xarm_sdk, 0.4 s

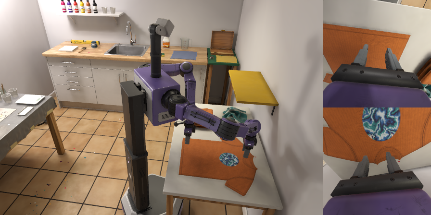R 485 -407 110, 0 0 -100, 60 80 0, 50. L 230 -127 89, 0 0 -100, 60 80 0, 50. Base. Camera -427 -1132 1094, 35 77 -53, 91 -41 0
right.set_servo_cartesian([484.7, -407.0, 110.3, 179.9, 0.2, 142.9])
right.set_gripper_position(452)
left.set_servo_cartesian([229.9, -127.0, 89.2, 180.0, 0.2, 143.3])
left.set_gripper_position(456)
base.move(0.0, 0.0, 0.0)

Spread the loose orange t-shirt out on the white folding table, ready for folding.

right.set_servo_cartesian([483.5, -408.3, 111.1, 179.9, 0.2, 142.9])
left.set_servo_cartesian([229.3, -127.9, 89.0, 180.0, 0.1, 142.8])
base.move(0.4, 0.0, 2.6)
